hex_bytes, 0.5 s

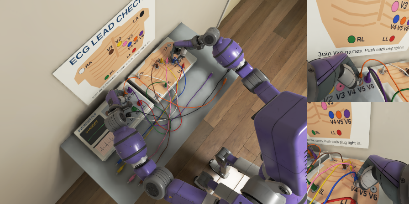R 99 992 529, -35 81 -47, -78 3 63, 0, tips 13 37 124, 16 57 125, 7 45 63, -10 43 56. L -152 977 335, 39 80 45, 75 1 -66, 0, tips 15 -37 123, 16 -57 124, 6 -45 63, -10 -44 55. Base. Camera 1054, -1 96 29, 100 1 0

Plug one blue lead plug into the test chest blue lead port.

7E47FA825800800800FFF8008008008037F18008008008008008008007EA7FF818800800800FFF8007F37F380080F7F2800800800800800800800800800
